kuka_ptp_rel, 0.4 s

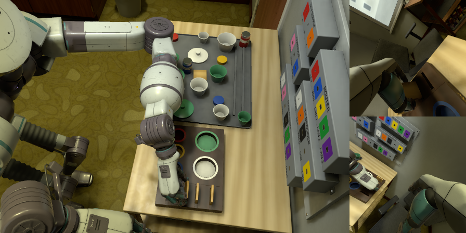R joints 44 103 18 127 -87 74 -138, 576 -395 321, 0 0 -100, 100 0 0, 119, tips 21 -14 152, 30 130 154, 6 130 155. L joints 117 22 -83 108 58 -59 -7, 712 -185 75, 49 5 -87, -3 100 4, 34, tips 21 -20 153, 21 -94 155, 9 -55 79. Torso joints 283. Base. Camera 727 -524 1060, -7 54 -84, 99 12 -1

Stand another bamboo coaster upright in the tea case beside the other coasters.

R: PTP_REL {A1 0.06, A2 -0.02, A3 0.01, A4 0.03, A5 0.01, A6 0.05, A7 0.01}
L: PTP_REL {A1 -2.69, A2 2.00, A3 -1.07, A4 5.92, A5 -13.55, A6 1.56, A7 2.98}
L: GRIP(19.3)
